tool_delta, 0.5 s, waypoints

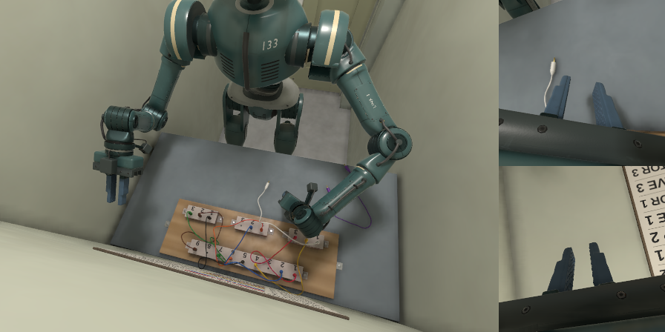R -388 582 194, -19 57 -80, 97 0 -24, 22. L 92 819 263, -12 79 60, 78 45 -44, 32. Base. Camera 906, -6 90 43, 100 6 0

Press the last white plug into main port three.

R500500500 L484421578462536462500 B500500500
